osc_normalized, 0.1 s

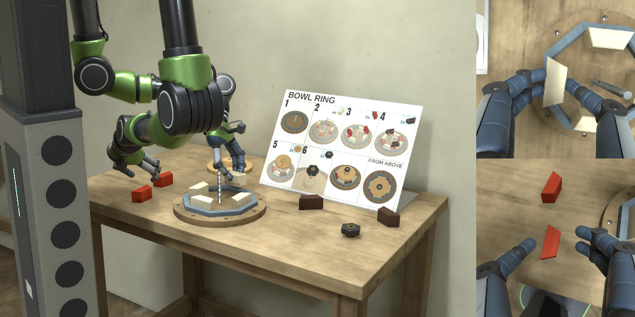R 178 134 82, 55 40 -73, 63 -77 4, 51, tips 0 -35 145, 12 33 146, -12 33 146. L 389 4 80, 19 -30 -94, -92 -38 -6, 21, tips 0 19 144, 12 -19 146, -12 -19 146. Base. Camera -436 -1231 600, 54 79 -31, 83 -56 0

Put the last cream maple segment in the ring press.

[-0.003, 0.001, 0.000, -0.003, -0.002, 0.003, 0.19, 0.000, 0.000, 0.000, 0.000, 0.000, 0.000, 0.000, 0.000, 0.000, 0.000, -0.003, 0.000, 0.000, 0.000, 0.000, 0.90, 0.000, 0.000, 0.000, 0.000, 0.000, 0.000, 0.000, 0.000, 0.000, 0.000, 0.000, 0.000]
